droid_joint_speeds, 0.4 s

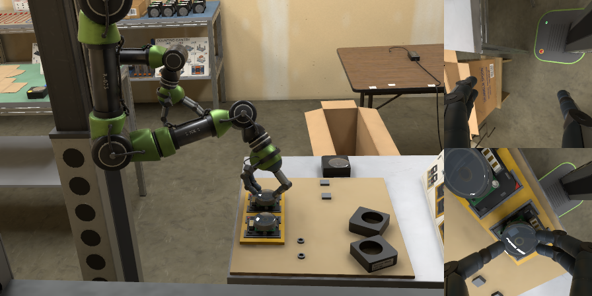R joints -20 -12 113 -30 -75 -129, 424 -152 983, 0 0 -100, -87 49 0, 43, tips 0 -27 129, 12 34 133, -12 33 133. L joints 0 -57 145 0 -108 0, 136 220 1031, 34 0 -94, -94 0 -34, 126, tips 0 75 145, 12 -74 147, -12 -74 147. Torso joints 811. Base. Camera 489 -1397 1762, -13 88 -45, 99 11 -6

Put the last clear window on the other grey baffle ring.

[0.00, 0.00, 0.03, 0.01, -0.02, -0.02, 0.62, 0.000, -0.015, 0.004, 0.000, 0.015, 0.012, 0.000, 0.015, 0.012, 0.00, 0.00, 0.00, 0.00, 0.00, 0.00, 0.00, 0.000, 0.000, 0.000, 0.000, 0.000, 0.000, 0.000, 0.000, 0.000, 0.000, 0.000, 0.000, 0.000]
